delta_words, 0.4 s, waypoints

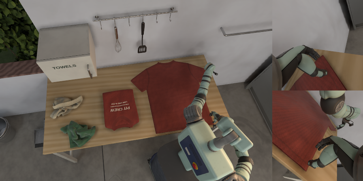R 633 1493 518, 0 100 0, -16 0 99, 46, tips 13 10 104, 18 68 105, 4 69 105. L 673 1498 991, -1 100 -1, -39 -1 -92, 46, tips 13 -10 105, 18 -68 105, 4 -68 105. Base. Camera 2335, 0 89 46, 100 0 0

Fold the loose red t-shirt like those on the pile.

R down 10 tipaway 0 close 1t500500500i500500500m500501500 L down 6 away 2 ccw 1 open 1t500500500m500501500 B500500500
